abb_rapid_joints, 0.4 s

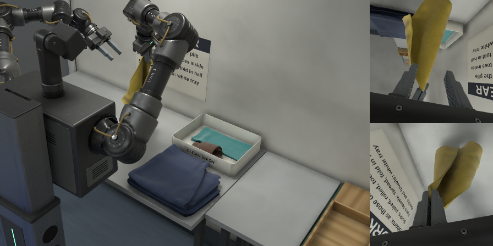R joints 132 2 -101 84 -71 24 91, 558 24 1129, 35 18 -92, -94 10 -34, 3. L joints 126 53 -117 102 -26 42 80, 550 193 1103, 11 -82 -56, 99 5 12, 46. Torso joints 625. Base. Camera -718 -937 1847, 72 44 -54, 55 -84 5
T_ROB_R: MoveAbsJ [132.5,2.3,-100.7,83.7,-71.3,23.6,91.1], vmax, fine, tool0;
T_ROB_R: g_MoveTo 2.8;
T_ROB_L: MoveAbsJ [125.9,52.7,-117.0,102.0,-25.5,42.5,80.0], vmax, fine, tool0;
T_ROB_L: g_MoveTo 46.4;
Set_torso [625.0];
Set_base [0.0,0.0,0.0];

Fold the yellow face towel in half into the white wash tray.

T_ROB_R: MoveAbsJ [137.7,-3.2,-108.2,80.2,-71.7,29.0,88.6], vmax, fine, tool0;
T_ROB_R: g_MoveTo 0.0;
T_ROB_L: MoveAbsJ [112.5,61.7,-116.2,101.6,-12.8,44.8,77.8], vmax, fine, tool0;
T_ROB_L: g_MoveTo 50.4;
